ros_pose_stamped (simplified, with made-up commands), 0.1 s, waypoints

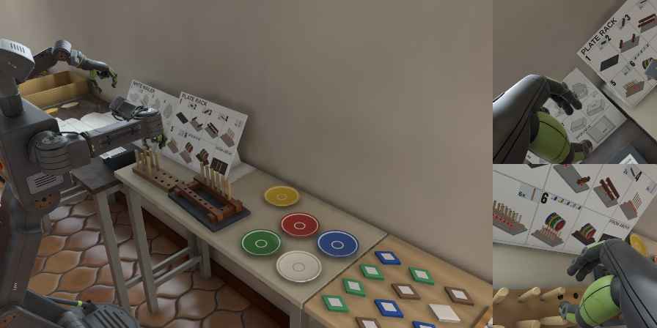R 514 38 141, 0 0 -100, 88 -47 0, 36, tips 15 21 124, 24 72 125, 6 73 125, -10 40 66, -21 39 60. L 480 290 347, 17 -5 -98, -95 25 -18, 44, tips 15 -17 124, 24 -76 126, 6 -76 125, -10 -40 66, -22 -39 59. Base. Camera -357 -1463 998, 59 64 -49, 72 -69 -3
right_pose: {position: {x: 0.5142, y: 0.0384, z: 0.1406}, orientation: {x: -0.857, y: -0.516, z: 0.000, w: 0.002}}
right_gripper: {position: 0.0364}
right_thumb: {thumb_x: 0.0151, thumb_y: 0.0212, thumb_z: 0.1243}
right_index: {index_x: 0.0235, index_y: 0.0725, index_z: 0.1251}
right_middle: {middle_x: 0.0061, middle_y: 0.0727, middle_z: 0.1254}
right_ring: {ring_x: -0.0101, ring_y: 0.0401, ring_z: 0.0659}
right_little: {little_x: -0.0211, little_y: 0.0389, little_z: 0.0598}
left_pose: {position: {x: 0.4799, y: 0.2904, z: 0.3466}, orientation: {x: -0.609, y: 0.788, z: -0.073, w: 0.053}}
left_gripper: {position: 0.0439}
left_thumb: {thumb_x: 0.0150, thumb_y: -0.0174, thumb_z: 0.1240}
left_index: {index_x: 0.0238, index_y: -0.0762, index_z: 0.1255}
left_middle: {middle_x: 0.0064, middle_y: -0.0764, middle_z: 0.1250}
left_ring: {ring_x: -0.0097, ring_y: -0.0399, ring_z: 0.0659}
left_little: {little_x: -0.0215, little_y: -0.0394, little_z: 0.0593}
base: {forward: 0.0000, left: 0.0000, turn_left: 0.000}

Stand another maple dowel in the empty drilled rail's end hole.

right_pose: {position: {x: 0.5149, y: 0.0386, z: 0.1372}, orientation: {x: -0.855, y: -0.519, z: -0.001, w: 0.002}}
right_gripper: {position: 0.0343}
right_thumb: {thumb_x: 0.0151, thumb_y: 0.0238, thumb_z: 0.1243}
right_index: {index_x: 0.0235, index_y: 0.0705, index_z: 0.1251}
right_middle: {middle_x: 0.0060, middle_y: 0.0702, middle_z: 0.1254}
right_ring: {ring_x: -0.0103, ring_y: 0.0408, ring_z: 0.0649}
right_little: {little_x: -0.0214, little_y: 0.0402, little_z: 0.0585}
left_pose: {position: {x: 0.4800, y: 0.2913, z: 0.3463}, orientation: {x: -0.607, y: 0.790, z: -0.071, w: 0.051}}
left_gripper: {position: 0.0440}
left_thumb: {thumb_x: 0.0150, thumb_y: -0.0167, thumb_z: 0.1240}
left_index: {index_x: 0.0237, index_y: -0.0764, index_z: 0.1246}
left_middle: {middle_x: 0.0064, middle_y: -0.0764, middle_z: 0.1249}
left_ring: {ring_x: -0.0098, ring_y: -0.0398, ring_z: 0.0659}
left_little: {little_x: -0.0208, little_y: -0.0389, little_z: 0.0595}
base: {forward: -0.0003, left: 0.0008, turn_left: 0.000}
